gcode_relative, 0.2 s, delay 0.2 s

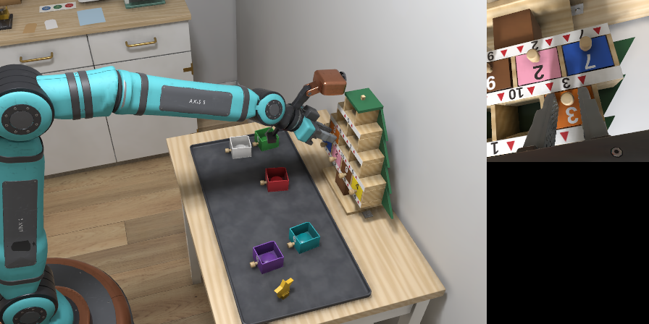R 899 156 162, 81 7 -58, -9 100 -1, 24. Camera 487 -849 1050, 13 72 -68, 98 -18 -1

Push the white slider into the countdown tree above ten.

G91 G1 X-32.9 Y5.1 Z-3.9 A0.0 B0.6 C-0.2 S24.3
